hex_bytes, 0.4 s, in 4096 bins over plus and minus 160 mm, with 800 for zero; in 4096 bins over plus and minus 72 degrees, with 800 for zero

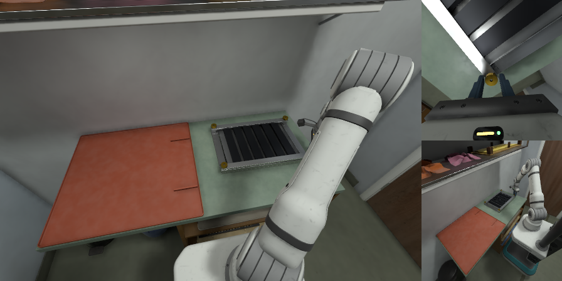R 446 647 537, 1 100 0, 35 0 94, 34. Base. Camera 1519, 0 73 69, 100 0 0

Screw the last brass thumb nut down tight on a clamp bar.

8037FF8097FA80530BB09800800800
